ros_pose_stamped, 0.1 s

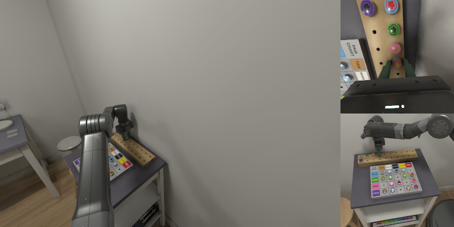R 652 -449 43, 0 0 -100, 1 -100 0, 34. Camera -107 -70 685, 58 -65 -49, -75 -67 0
pose: {position: {x: 0.6516, y: -0.4493, z: 0.0432}, orientation: {x: 1.000, y: 0.007, z: 0.000, w: 0.001}}
gripper: {position: 0.0344}

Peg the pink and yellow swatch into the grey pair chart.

pose: {position: {x: 0.6516, y: -0.4492, z: 0.0432}, orientation: {x: 1.000, y: 0.007, z: 0.000, w: 0.001}}
gripper: {position: 0.0000}
